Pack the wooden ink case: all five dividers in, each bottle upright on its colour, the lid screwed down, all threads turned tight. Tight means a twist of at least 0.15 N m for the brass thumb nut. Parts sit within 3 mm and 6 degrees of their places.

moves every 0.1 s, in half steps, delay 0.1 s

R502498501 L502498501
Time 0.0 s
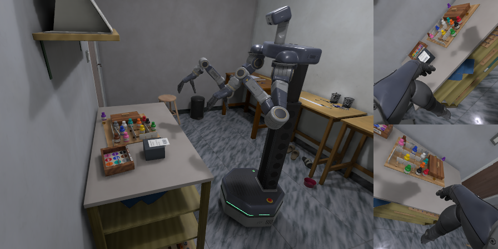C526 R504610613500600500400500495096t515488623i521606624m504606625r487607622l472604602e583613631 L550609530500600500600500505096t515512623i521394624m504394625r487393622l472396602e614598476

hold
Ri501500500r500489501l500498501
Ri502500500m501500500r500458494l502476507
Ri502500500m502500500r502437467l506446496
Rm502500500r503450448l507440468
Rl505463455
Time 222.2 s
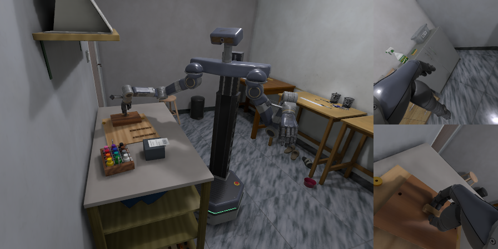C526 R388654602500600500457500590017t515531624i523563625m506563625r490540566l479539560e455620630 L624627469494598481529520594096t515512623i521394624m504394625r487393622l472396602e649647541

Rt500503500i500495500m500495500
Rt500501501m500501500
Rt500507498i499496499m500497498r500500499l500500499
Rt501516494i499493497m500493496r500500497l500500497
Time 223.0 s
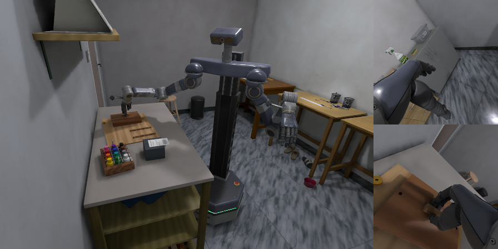C526 R388655602500600500457500590011t515534623i523560625m506560624r490540562l479539556e455620630 L624627469494598481529520594096t515512623i521394624m504394625r487393622l472396602e649647541

Rr500500497l500500498
R504496501r500500497l500500498
hold
hold
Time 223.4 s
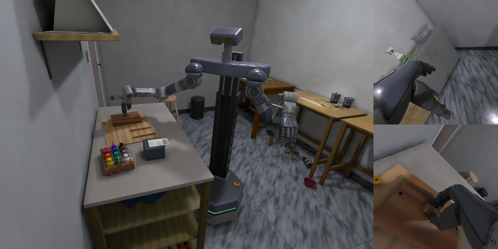C526 R388654602500600500457500590011t515533624i523560625m506560625r490540559l479540553e455620630 L624627469494598481529520594096t515512623i521394624m504394625r487393622l472396602e649647541

R502492501r500501498l500501499
R503478500e492484503
R502462494500498500500
R505454476500492500500r499501499l500501499
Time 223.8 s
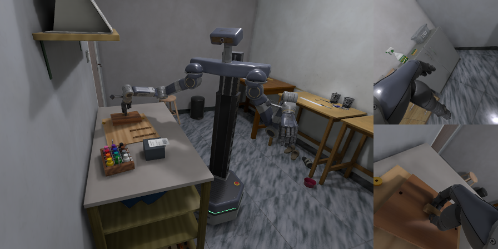C526 R388651602500600500457500590011t515534623i523560625m506560625r490541557l479541552e454618631 L624627469494598481529520594096t515512623i521394624m504394625r487393622l472396602e649647541

R511454451500482500500
R513460427500472500500
R515468410500468500500r500502499
R517472401500466500500e477484462
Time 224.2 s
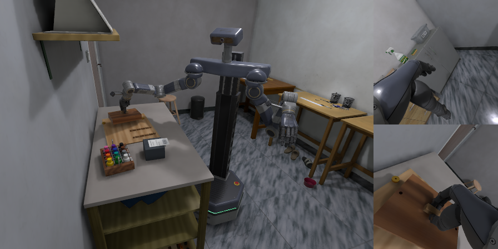C526 R391643587500600500441500581011t515534623i523560625m506560625r490542556l478541551e450615625 L624627469494598481529520594096t515512623i521394624m504394625r487393622l472396602e649647541

R518474399499464502500e477482462
R517472401499464502500e479482458
R517472401500464500500e480482453
R517472401498464499500e481480452
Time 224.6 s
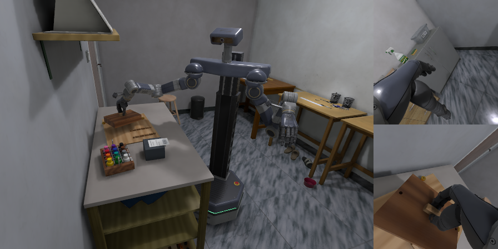C526 R395637562500600500419500559011t515534623i523560625m506560625r490543556l478541551e446611616 L624627469494598481529520594096t515512623i521394624m504394625r487393622l472396602e649647541

R517472401498462499500e482478450
R517472401500462500500e483478446
R517472401499464502500e486478443
R517474401499464502500e489476443
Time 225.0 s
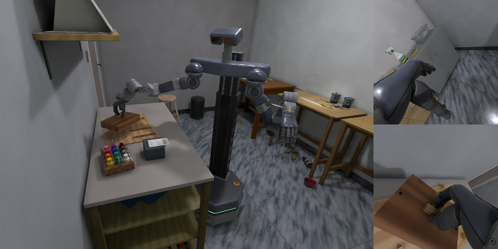C526 R398632543500600500407500537011t515534623i523560625m506560625r490543556l478541551e442606604 L624627469494598481529520594096t515512623i521394624m504394625r487393622l472396602e649648541

R517474401499464502500e492476442
R517480401500464500500e496480441
R517486401498464499500e500484442
R517490401497464500500e503484442
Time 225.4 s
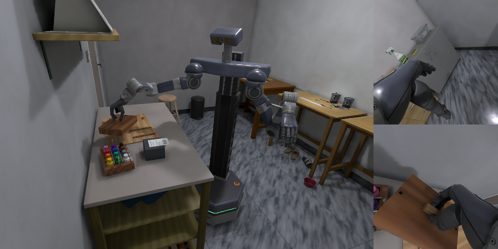C526 R401628520501600500401500511011t515534623i523560625m506560625r490543556l478541551e441602591 L624627469494598481529520594096t515512623i521394624m504394625r487393622l472396602e649647541

R517494401499464502500e506484441
R517494401499464502500e508484438
R517494401499464502500e513486440
R517494404499464502500e515484437
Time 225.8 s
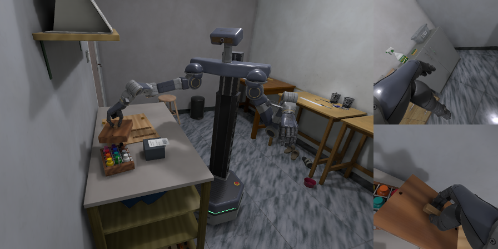C526 R405628498500600500401500483011t515534623i523560625m506560625r490543556l478541551e443598578 L624627469494598481529520594096t515512623i521394624m504394625r487393622l472396602e649647541

R516494405500466500500e521484439
R514496414498468499500e523488443
R512500428497472500500e520490449
R508508451499482502500e518496468
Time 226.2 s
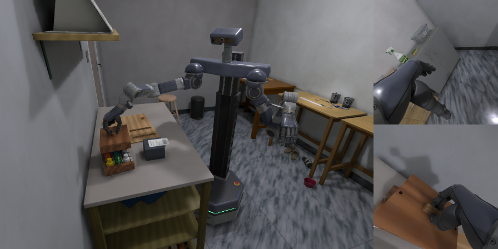C526 R408628479501600500408501460011t515534623i523560625m506560625r490543556l478541551e448595565 L624627469494598481529520594096t515512623i521394624m504394625r487393622l472396602e649648541

R505514473499490502500e511502481
R502510489499494502500
hold
hold
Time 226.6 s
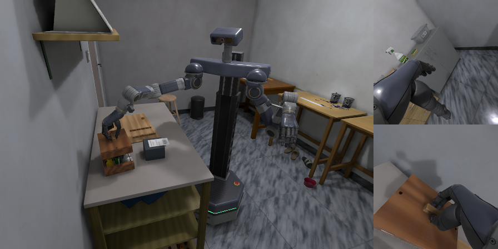C526 R409630475500600500411500455011t515534623i523560625m506560625r490543556l478541551e449595563 L624627469494598481529520594096t515512623i521394624m504394625r487393622l472396602e649648541

hold
hold
hold
R500498503
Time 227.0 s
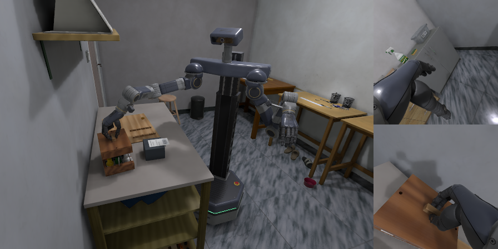C526 R409630475500600500411500455011t515534623i523560625m506560625r490543556l478541551e449596563 L624627469494598481529520594096t515512623i521394624m504394625r487393622l472396602e649648541

hold
hold
hold
R502500504
R502504504500498503500
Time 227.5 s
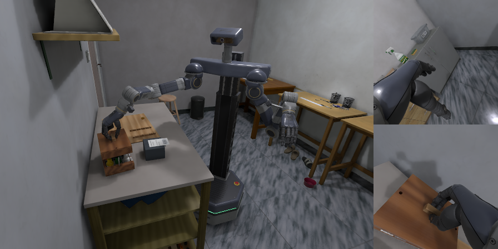C526 R409631475500600500411500455011t515534623i523560625m506560625r490543556l478541551e449596563 L624627469494598481529520594096t515512623i521394624m504394625r487393622l472396602e649648541

R502506504499498504500
R505508504499498504500
R503508503
R503508503
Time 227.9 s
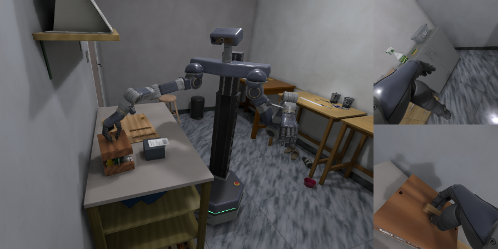C526 R409633475497600500411497454011t515534623i523560625m506560625r490543556l478541551e449598564 L624627469494598481529520594096t515512623i521394624m504394625r487393622l472396602e649648541

R502508501
R502508501
R502504501
R503500503
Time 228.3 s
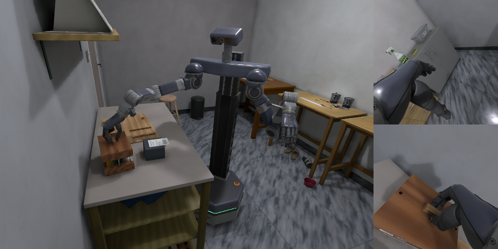C526 R409635475497600500411497454011t515534623i523560625m506560625r490543556l478541551e449599564 L624627469494598481529520594096t515512623i521394624m504394625r487393622l472396602e649648541

hold
hold
R500498503
R500506503
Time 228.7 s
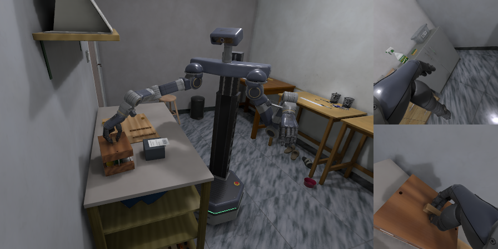C526 R409635475497600500411497454011t515534623i523560625m506560625r490543556l478541551e449599565 L624627469494598481529520594096t515512623i521394624m504394625r487393622l472396602e649648541

R500514503
R502524501
R502528501
R502528501
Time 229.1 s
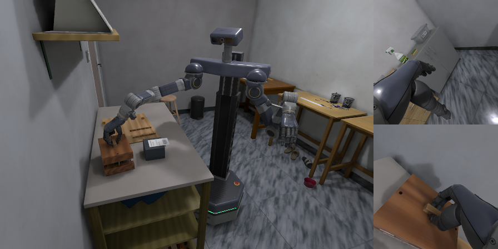C526 R409641475497600500411497454011t515534623i523560625m506560625r490543556l478541551e449602565 L624627469494598481529520594096t515512623i521394624m504394625r487393622l472396602e649648541

R500524503
R502518504
R503514503
R502506501
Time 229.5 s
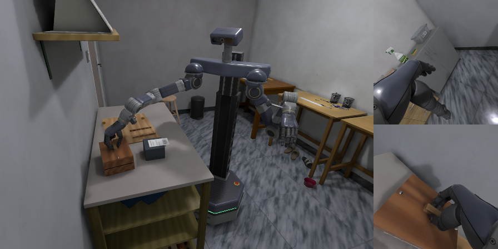C526 R409646475497600500411497454011t515534623i523560625m506560625r490543556l478541551e450605565 L624627469494598481529520594096t515512623i521394624m504394625r487393622l472396602e649648541

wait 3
Rt500511497i500494498m500495498
R502498501t500501500i500500501m500499500
Rt500499500i500502500m500501500
Rt500498500i499503500m500503500
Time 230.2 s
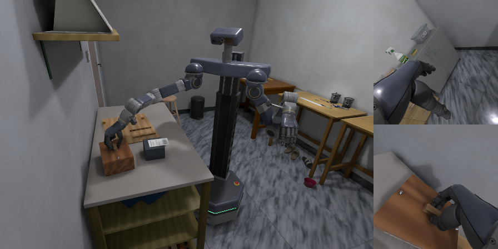C526 R409646475497600500411497454014t515532624i523561626m506561625r490543556l478541551e450604565 L624627469494598481529520594096t515512623i521394624m504394625r487393622l472396602e649648541

Rt500497499i500503499m500503499
hold
R500494503t500499500i500502500m500502500r500499501l500499501
R499476504t500499501m500502501r500500503l501498503
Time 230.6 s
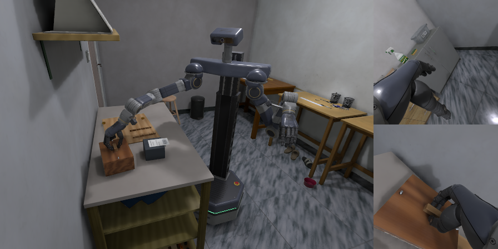C526 R409646475497600500411497454020t515529623i523564625m506564624r490543556l478541551e450604565 L624627469494598481529520594096t515512623i521394624m504394625r487393622l472396602e649648541

R498458509t500499501i500501500r500499504l501498505e492474501
R488456529500502500500r500497505l500500504
R473464556500506500500t500495500i501505500m500505500r500498505l500500502
R460486582501508498500t500492500i501508500m500508500r500499505l500500502
